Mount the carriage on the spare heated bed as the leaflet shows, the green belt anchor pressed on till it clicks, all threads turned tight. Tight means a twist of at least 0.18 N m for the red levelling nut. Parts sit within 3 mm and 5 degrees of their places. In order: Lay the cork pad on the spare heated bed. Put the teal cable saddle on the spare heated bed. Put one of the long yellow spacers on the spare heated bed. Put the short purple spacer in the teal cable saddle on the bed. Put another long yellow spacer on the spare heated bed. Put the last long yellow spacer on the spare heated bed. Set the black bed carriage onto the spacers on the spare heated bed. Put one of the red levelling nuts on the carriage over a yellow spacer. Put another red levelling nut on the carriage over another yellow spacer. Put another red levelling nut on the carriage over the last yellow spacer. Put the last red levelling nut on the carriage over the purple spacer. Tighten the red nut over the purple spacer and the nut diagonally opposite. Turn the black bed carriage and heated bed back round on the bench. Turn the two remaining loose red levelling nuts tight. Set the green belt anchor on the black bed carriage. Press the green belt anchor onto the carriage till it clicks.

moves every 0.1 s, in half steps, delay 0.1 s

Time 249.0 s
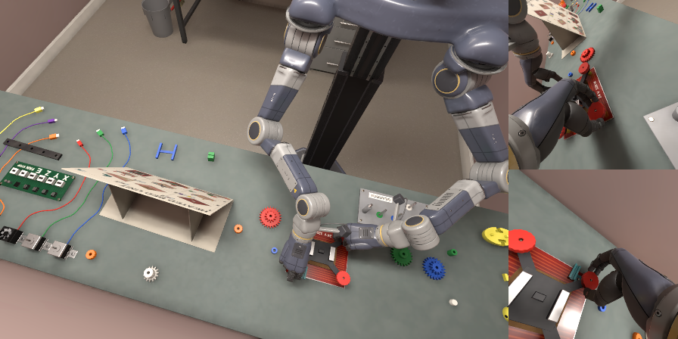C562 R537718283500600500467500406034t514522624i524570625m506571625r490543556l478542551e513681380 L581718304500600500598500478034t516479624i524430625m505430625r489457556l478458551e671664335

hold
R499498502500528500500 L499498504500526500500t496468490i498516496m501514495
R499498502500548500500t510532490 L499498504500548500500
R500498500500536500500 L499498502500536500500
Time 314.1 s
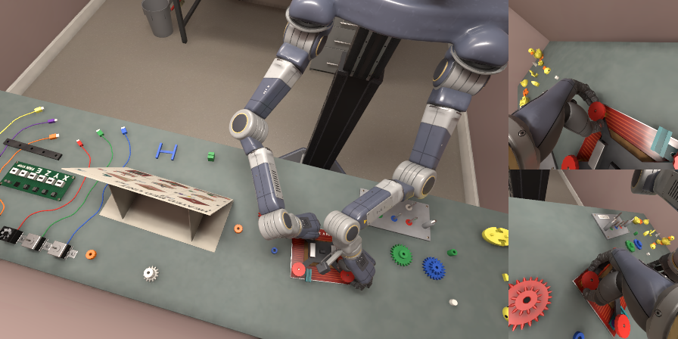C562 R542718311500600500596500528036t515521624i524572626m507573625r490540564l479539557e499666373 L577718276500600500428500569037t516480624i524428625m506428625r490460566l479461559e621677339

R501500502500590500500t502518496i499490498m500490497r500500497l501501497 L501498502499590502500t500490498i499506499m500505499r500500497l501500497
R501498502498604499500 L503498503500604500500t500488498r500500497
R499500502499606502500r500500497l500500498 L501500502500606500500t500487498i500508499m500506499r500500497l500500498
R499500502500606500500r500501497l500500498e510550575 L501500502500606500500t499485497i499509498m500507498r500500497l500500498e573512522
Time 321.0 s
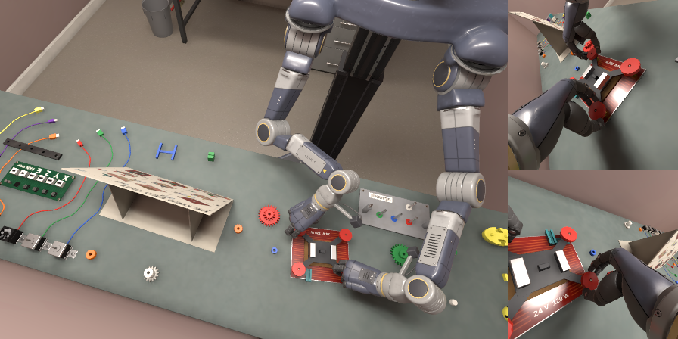C562 R542718311500600499415500447035t516521624i524571625m506571625r490542556l478542551e519688386 L577718276500600499588500452035t516479624i524428625m506429626r490457556l478458551e640661324

Rt499514497i499492499m500494498 Lt499487498i499508499m500507498
Rt500506499i500497499m500498499r501500500 L501498502500498500500t500495499i500503499m500503499
R499498504500496500500t500499500i500501500m500501500r501499500 L501498502500496500500t501500500i500499500m500499500
R499498502500488500500t500498500i500502500m500502500 L501498502500490500500t501502500i500498500m500498500
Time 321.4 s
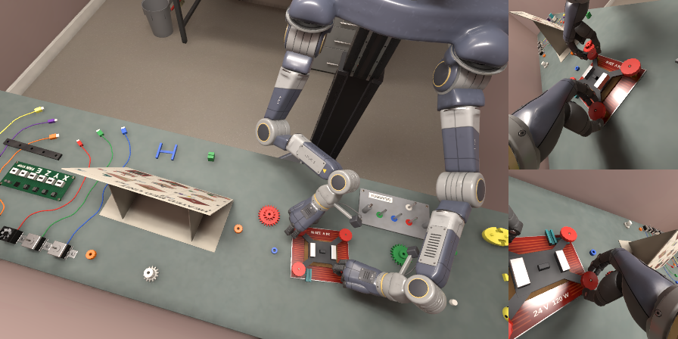C562 R542718311500600500415500447037t517520624i524572625m506572625r490542556l478542551e519688386 L577718276500600500589500453036t515479624i524428625m506428626r490457556l478458551e640662324

R500498500500478500500t500497500i500503500m500503500 L501498502500478500500t501503500i500497500m500497500
R500498500500446500500t500497500i500504500m500504500 L501500502501446498500t501504500i500496500m500497500e549532526
R499498502500412500500t499497500i500504500m500505500r499500503l500500502 L501500504501412498500t500503500i500496500m500496500r500502503l500500502
R501498504500400500500m500503500r499499503l500499503e460512568 L498498506500400500500r500502506l501502505
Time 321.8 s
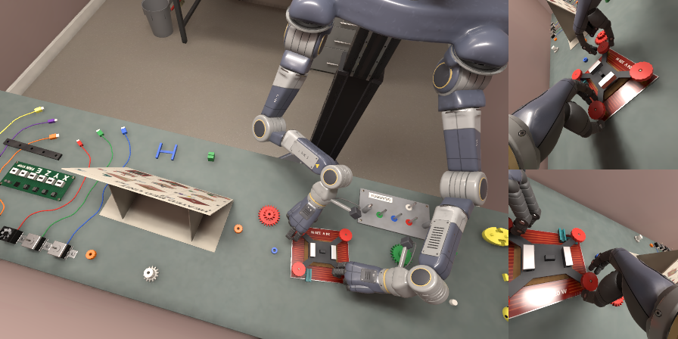C562 R542718311500600500436500423044t517517624i524576626m506576625r491542556l478542551e516689391 L577718276501600500598499482044t516483624i524424625m506424626r490458556l478458551e646666328

R501498504500400500500t499500500r500499507 L496496505499400502500r500501505l501503505e526564563
R499498502498402499500t499500500r500499505l501498505 L497496503499402502500l500502504
R498500499498402499500 L498498499500402500500r500500502l500500503
R498500499500402500500r500500502l500500503e437464495 L498498499500402500500r500500502l500500502
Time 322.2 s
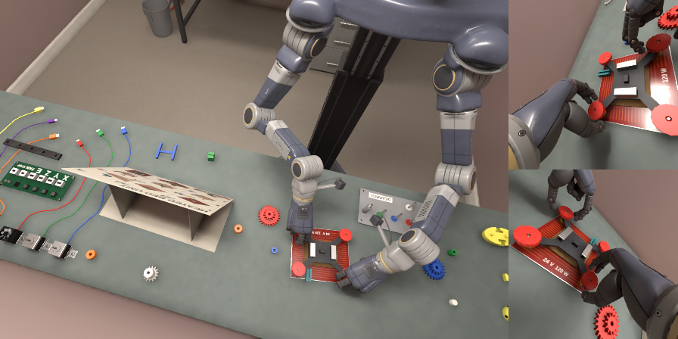C562 R543718311500600500506500400047t516515624i524577626m506578625r490540563l478539556e508691403 L577718277500600500584500555047t516484624i524422625m506422626r490459562l478461557e655679341

R499500502501402498500r500500502l500500502 L499500502500402500500r500500502
R499500504501400498500r500500502 L499500502501400498500r500500502l501500501
R498498501500396500500 L499500504501396498500r500500502l501500501
R500498500500394500500r500500501 L501500502501392498500r500500502
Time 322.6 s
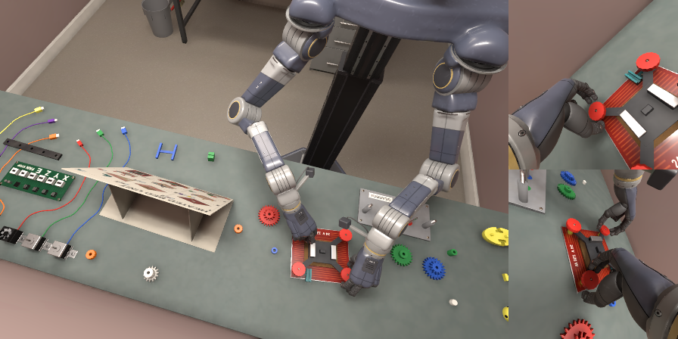C562 R542719311499600500573501432047t515515624i524577626m506578625r490540565l478539559e495682399 L577718276499600500523500597047t516484624i524422625m506422626r490459564l479461559e648685347

R502496501501392498500 L502502501501392498500
R502496501501392498500 L501500502501392498500e411464461
R502496501500392500500 L501500502501390498500
R504496501500410500500 L501498504501408498500
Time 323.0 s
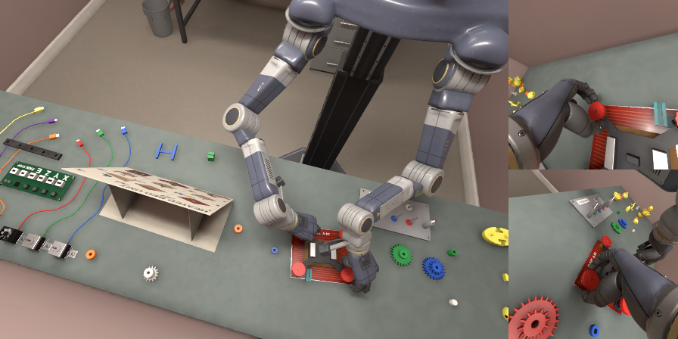C562 R542718311499600500600501507047t515515624i524577626m506578625r490540566l478539559e494669381 L577718276499600500445500583047t516484624i524422625m506422626r490459566l479461559e631682342

R504496501501452498500 L500496506501452498500
R501498502500486500500 L500496506501486498500
hold
hold
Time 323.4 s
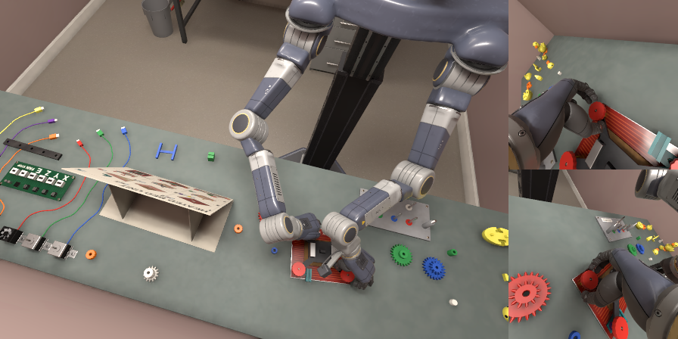C562 R542718311500600500593500538047t515515624i524577626m506578625r490540566l478539559e499663370 L577718277500600500421500561047t516484624i524422625m506422626r490459566l479461559e619676338

R501500504t500505500i500494500m500495500 L502500501500502500500t499495500i499505500m501506499
R501500504500502500500 L502502499500504500500
R501500504500504500500t500505500i500494500m500495500 L502502501t500495500i500505500m500505500
R501500502500504500500t500504500i500499500m500499500 L501500502500502500500t500501500i500505500m500505500
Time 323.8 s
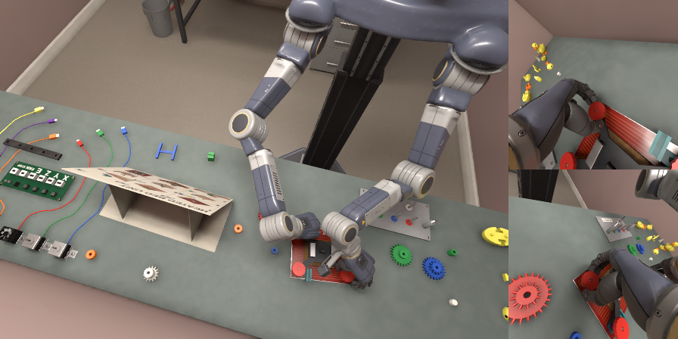C562 R542718311500600500593500536039t515520624i524572626m506574626r490540566l478539559e499663371 L577718276500600500422500563039t515481624i524427625m506427625r490459566l479461559e620676338

R501498502500504500500t500501500i499498500m500499500 L501500502500504500500i500505500m500499500
R501498502500504500500t500507499i499495499m500496499r500500499 L501500502500506500500t500496499i500502499m500501499
R499500502498512499500t501513497i499492498m500493498r500500497l501500497 L501500502500514500500t501487498i499503499m500504499r500500498l500500498
R500500500498528499500t501515497m500493498 L501498502500526500500t501486498i499505499m500506499r500500497
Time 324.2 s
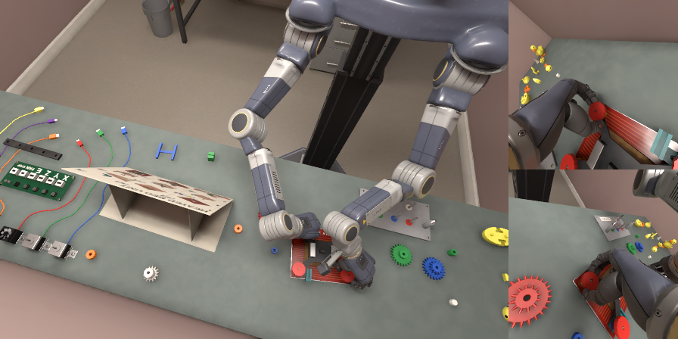C562 R542718311500600500594500533037t515520625i524571626m506573626r490540565l478539559e499664372 L577718276500600500425500566038t515481624i524428625m506428625r490459566l479461559e621677339

R499500502499560502500t501511498i499494499m500494498r500500497e472528548 L501498502500558500500t500490498i500504499m500504499r500500497l501500497
R499498502499590502500r500500497l501500498 L502500501500590500500t500489498i500506499m500505498r500500497e581534521
R499498502500604500500t501511498i499493499l501501498 L501498502500604500500t500488498r500500497l501499498
R499500502500606500500t502513497i499492498m500493498r500500497l500500498 L501498502500606500500t500486498i499507499m500506499r500500497l500500498
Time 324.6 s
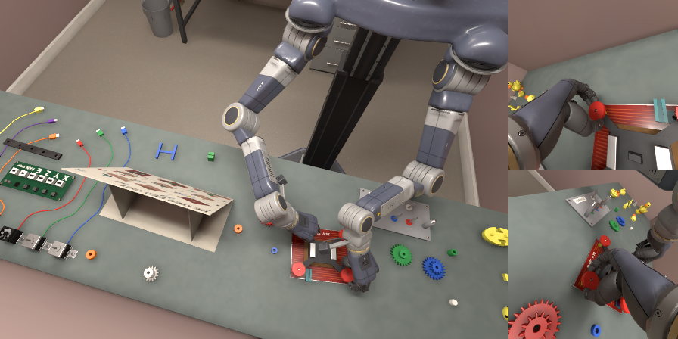C562 R542718311499600500598501482036t515522624i524571626m506573625r490540561l479539555e493670383 L577718276500600500467500594036t516479624i524428625m506429625r490460562l479461556e632682342

R499500502500606500500t502515497i499491498m500492498l500500498 L501498502502606501500t500485497i499508498m500507498r500500497l500500498e572512524
R501500502500606500500r500501497l500500498 L501498502499606502500t500485496i499509498l500500498
R501498502500604500500m500491498l500501498 L502500501499604502500r500499497l500499498
R501498502500602500500r500501498 L502498501499602502500l500499498
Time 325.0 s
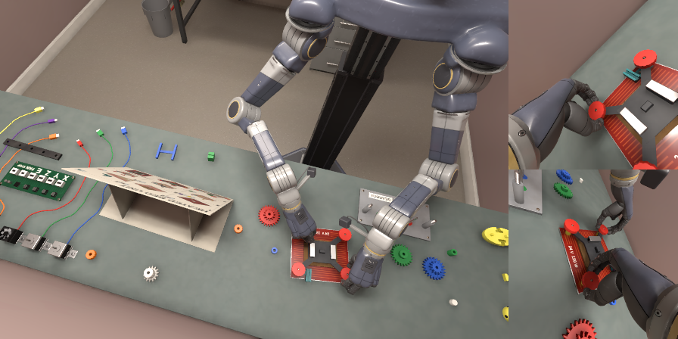C562 R542718311500600500555500417035t515522624i524571625m506573625r490541558l479540553e495682400 L577718277500600500545500589035t516478624i524428625m507428625r490460559l479460553e648686347

R500498500500600500500 L502498501502600501500
R499498502499598502500 L502500501502598501500
R499500502499600502500t502516496r499501499l500501499e546510467 L502500501502598501500r499499499l500499499
R499500502500602500500 L502498501502600501500
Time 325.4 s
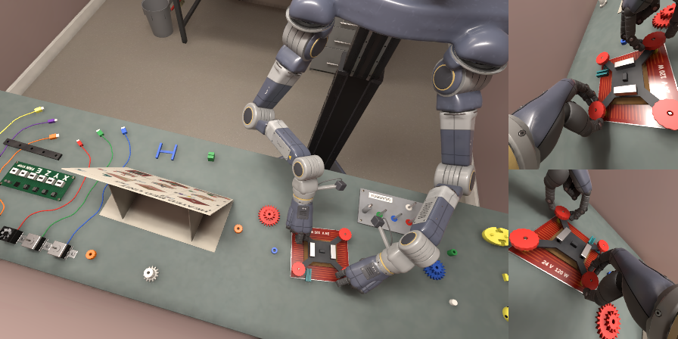C562 R542718311501600500483500401035t515521624i524571625m506572626r490541557l479541552e507691403 L577719277501600500594499534035t516478624i524428625m507428625r490459557l479459551e654679341

R499498502502600501500 L502498501500600500500
R499498502501598502500 L502498501500598500500
R499498502499578502500e533480434 L502498501502578501500
R501498504500540500500 L501496502502540501500
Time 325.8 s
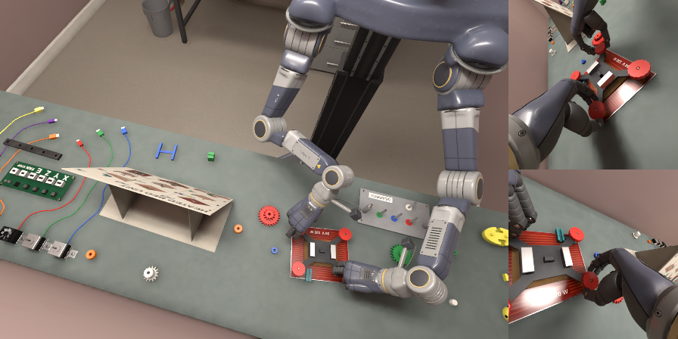C562 R542718311500600500421500438035t516521624i524571625m506572626r490542556l478542551e517689390 L577718276500600499593500462035t516478624i524427625m507428625r490458556l478458551e644666328

L501496502
hold
Lt499486497m499508497r500499500
hold
Rt501509498i499495499m500496498 Lt499492499i499505499m500505499
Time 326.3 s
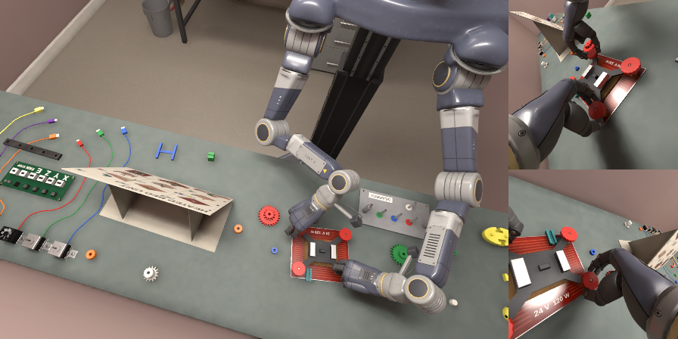C562 R543718311500600500415500447035t516521624i524571625m506572625r490542556l478542551e519688386 L577718276499600500588500453035t515478624i524427625m506428625r490458556l478458551e640662325

R498498501500498500500t500501500i500499500m500499500 L501496502501498498500t500499500i500501500m501500500r500501500
R498498501500492500500t500499500i500501500m500501500 L501496502501492498500t500501500i500499500m501499500
R499498502500486500500t500498500i500503500m500503500 L501496504500486500500t500502500i500498500m500498500
R499498502500464500500t500497500i500504500m500504500 L500496506500464500500t500504500i500497500m500497500e535522516
R499500502500428500500t499497500i500506500m500505500r500499502l500499501 L501498504501428498500i500497500
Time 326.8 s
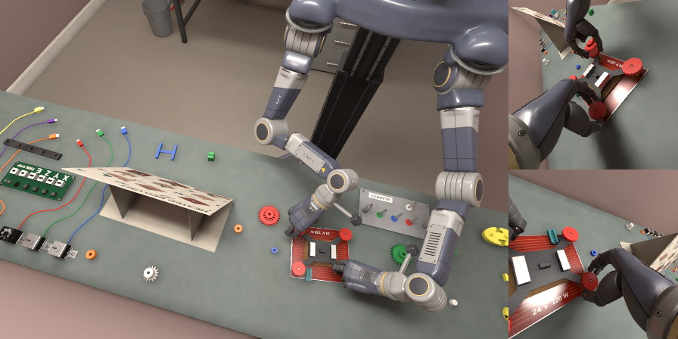C562 R542718311500600500420500439041t517518624i524573625m506574625r490542556l478542551e517688389 L577718277500600500592500461040t515480624i524425625m507425625r490458556l478458551e644665327

R499500504500404500500t499497500r500500504l500499503e457516571 L501498504501404498500m500498500r500500502l500501501
R501498504498398499500t499499500i499502500r500499503 L498496506500398500500r500500503l500501504
R501498502498400499500t499500500r500499506l501499505 L497496503499402502500t500501500r500500504l500501503
R499498502500404500500l500500503e449486525 L498498501499404502500r500500503l500500503
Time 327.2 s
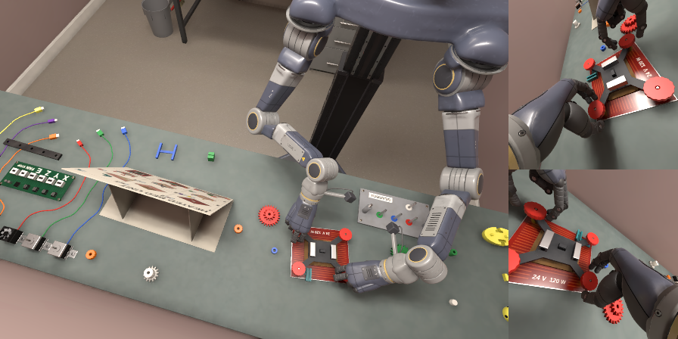C562 R542718311499600500479500402048t516515624i524578625m506578625r490541560l478540554e508691403 L577718277501600500595499530045t515483624i524423625m507423625r490459559l478459553e655677340

R500498500501406498500r500500504l500500503 L498498501499406502500r500500503l500500503
R498500501501404498500r500500502 L499498502500404500500r500499503l500500502
R499500502501402498500r500500502 L499500502501402498500m500499500r500500503l500500502
R499500502501400498500l501500501 L499500502501398498500i499500500
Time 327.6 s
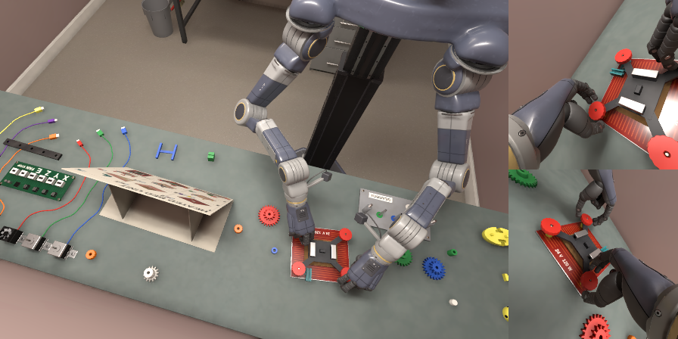C562 R542718311499600500541501409048t515515624i524578625m506578625r490540565l478540558e498686402 L577718277500600500559500580046t515483624i524423625m507423625r490458562l478459556e653684346

R499498502501396498500 L502500501501394498500r500500502l501500501e436496484
R500496500501392498500 L502500501501392498500r500501501l501500501
R502496499501392498500l500499501 L502498501499392498500r500501501
R504496499499392498500 L501498502501392498500r500501501l500501501e407462462
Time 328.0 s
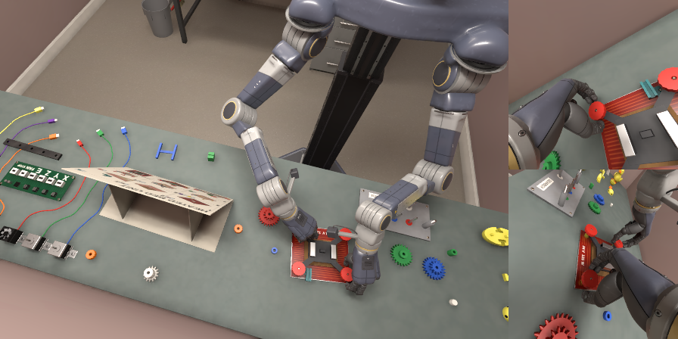C562 R542719312499600501593501464048t515515624i524578625m506578625r490540566l479540558e491674389 L577718277499600500485500599046t515483624i523423625m507422625r490459565l478459558e639684344

R502496501498394499500 L501498502501392498500
R502496501498424499500 L501498504501424498500
R503496503500468500500 L498498506501468498500l501501501
hold
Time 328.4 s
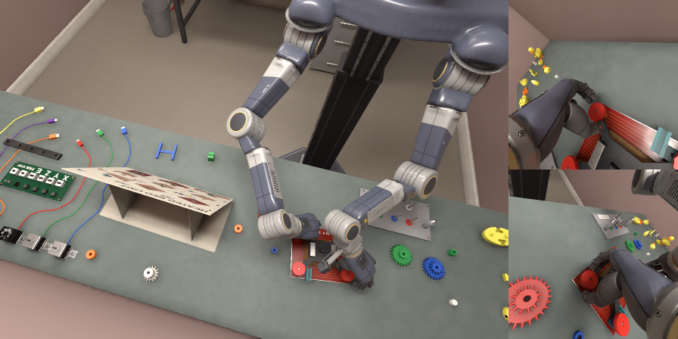C562 R542718311500600500594500535048t515515624i524578625m506578625r490540566l478539559e498663371 L577718277500600500423500564046t515483624i523423625m507422625r490460566l478460559e621677338

hold
R501502504500502500500t500502500i500498500m500498500 L501498502500502500500t500499500i500501500m500502500
R501504504500504500500t500505500i500495500m500495500 L502500501500504500500t500496500i500505500m500505500
Ri500495500m500495500
